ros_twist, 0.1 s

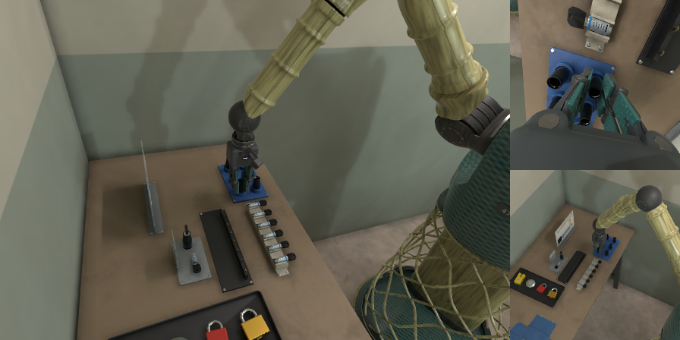R 618 -549 46, 0 0 -100, 96 -28 0, 20. Base. Camera 1059 39 676, -51 -60 -61, -80 59 9

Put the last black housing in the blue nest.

twist: {linear: {x: 0.000, y: 0.000, z: 0.000}, angular: {x: 0.00, y: 0.00, z: 0.00}}
gripper: {position: 0.041}
cmd_vel: {linear: {x: 0.000, y: 0.000}, angular: {z: 0.00}}
